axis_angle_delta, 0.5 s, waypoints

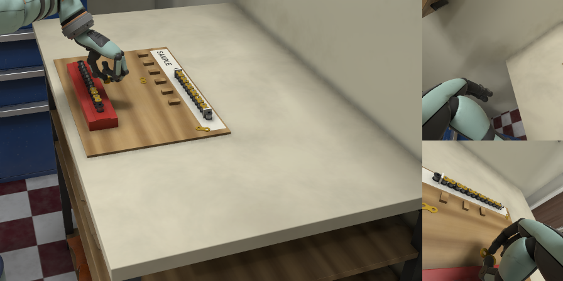R 382 -478 885, 0 0 -100, 46 -89 0, 0, tips 15 29 91, 16 46 92, 6 37 56. L 466 -56 1175, 0 0 -100, -100 0 0, 81, tips 13 10 103, 18 -89 104, 3 -90 105. Camera -212 -1378 1426, 59 60 -54, 73 -69 4

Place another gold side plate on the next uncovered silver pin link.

right position: -1.3 1.8 0.0; rotation: 0.00 0.01 1.00 21.1; gripper: 0.0; thumb: 0.0 0.4 -0.2; index: 0.1 -0.4 -0.2; middle: 0.0 0.0 0.1
left position: 0.0 0.0 0.0; rotation: -0.43 -0.90 0.03 0.1
